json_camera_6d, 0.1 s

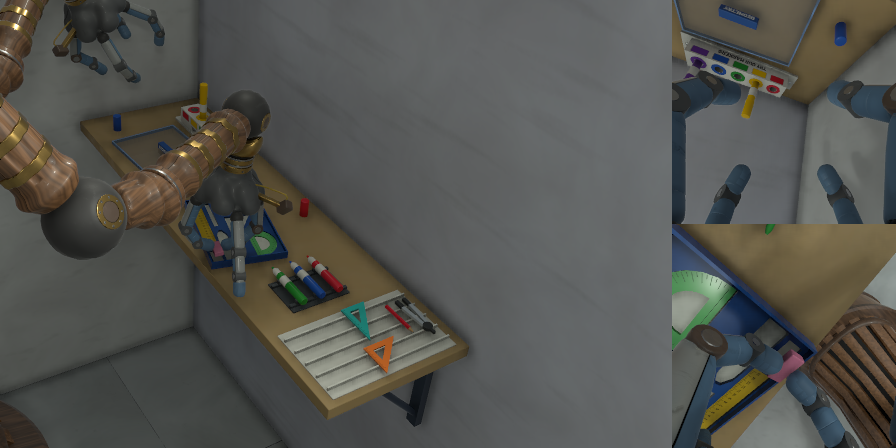R -222 46 1613, -25 82 51, -90 1 -44, 12, tips 0 -15 163, 137 0 165, 0 16 162, -137 0 165. L -435 -358 1817, 34 47 82, -90 42 13, 115, tips 0 67 179, 67 0 179, 0 -67 179, -67 0 179. Camera 1770, 11 -81 -57
{"right": {"position": [-0.222, 0.046, 1.613], "rotation": [0.371, 0.570, -0.733, -0.896, 0.011, -0.445], "gripper": 0.012, "thumb": [0.000, -0.015, 0.163], "index": [0.137, 0.000, 0.165], "middle": [0.000, 0.016, 0.162], "ring": [-0.137, 0.000, 0.165]}, "left": {"position": [-0.435, -0.358, 1.817], "rotation": [0.278, 0.781, -0.560, -0.899, 0.417, 0.135], "gripper": 0.115, "thumb": [0.000, 0.067, 0.179], "index": [0.067, 0.000, 0.179], "middle": [0.000, -0.067, 0.179], "ring": [-0.067, 0.000, 0.179]}}

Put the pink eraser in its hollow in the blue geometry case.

{"right": {"position": [-0.223, 0.051, 1.617], "rotation": [0.371, 0.571, -0.732, -0.897, 0.015, -0.442], "gripper": 0.009, "thumb": [0.000, -0.014, 0.162], "index": [0.137, 0.000, 0.165], "middle": [0.000, 0.015, 0.161], "ring": [-0.137, 0.000, 0.165]}, "left": {"position": [-0.435, -0.358, 1.818], "rotation": [0.277, 0.781, -0.560, -0.899, 0.416, 0.135], "gripper": 0.115, "thumb": [0.000, 0.067, 0.179], "index": [0.067, 0.000, 0.179], "middle": [0.000, -0.067, 0.179], "ring": [-0.067, 0.000, 0.179]}}
